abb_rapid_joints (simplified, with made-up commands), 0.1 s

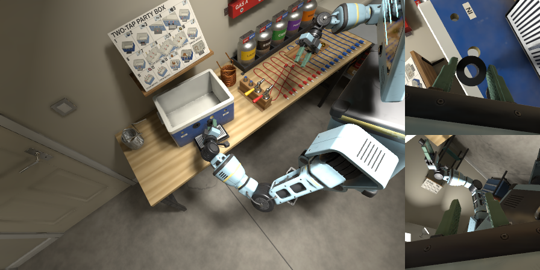R joints 97 73 -85 117 -33 58 61, 366 -185 341, -11 89 -44, -63 -40 -66, 42. L joints 33 37 -5 90 89 -60 3, 568 302 192, 59 -71 -37, 23 60 -77, 49. Torso joints 498. Base. Camera 151 642 1079, 41 -26 -87, -74 -65 -16
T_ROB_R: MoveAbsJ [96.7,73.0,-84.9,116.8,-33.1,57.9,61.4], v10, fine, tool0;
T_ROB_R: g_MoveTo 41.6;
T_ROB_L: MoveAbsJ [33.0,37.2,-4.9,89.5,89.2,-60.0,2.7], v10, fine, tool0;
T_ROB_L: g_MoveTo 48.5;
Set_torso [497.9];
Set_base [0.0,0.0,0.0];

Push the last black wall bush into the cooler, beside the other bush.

T_ROB_R: MoveAbsJ [96.8,73.0,-84.8,116.8,-33.2,57.9,61.4], v10, fine, tool0;
T_ROB_L: MoveAbsJ [31.8,34.1,-6.7,89.2,87.4,-57.5,0.9], v300, fine, tool0;
T_ROB_L: g_MoveTo 38.5;
Set_base [0.0,0.1,0.0];
